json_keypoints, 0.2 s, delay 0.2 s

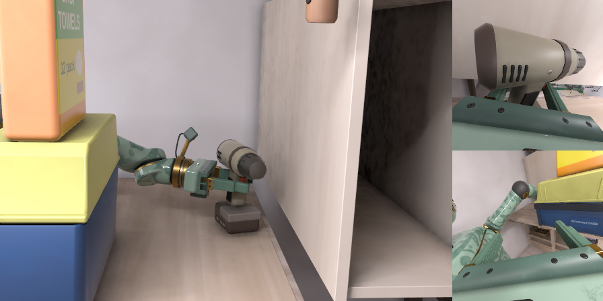R 273 -73 198, 7 99 -11, 100 -7 -1, 110. L 595 581 100, 85 52 -9, 52 -86 0, 64. Camera 1240 -251 401, -63 75 -22, 76 65 3
{"right": {"points": [264.7, -191.8, 211.5, 208.1, -68.3, 198.9, 337.8, -77.4, 197.5]}, "left": {"points": [492.3, 519.6, 111.2, 616.3, 545.6, 100.3, 572.9, 617.4, 100.6]}}

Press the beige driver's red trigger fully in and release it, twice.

{"right": {"points": [264.7, -191.3, 211.6, 208.1, -67.8, 198.9, 337.8, -76.9, 197.6]}, "left": {"points": [492.2, 520.5, 109.6, 623.0, 535.3, 99.2, 566.1, 629.3, 98.6]}}
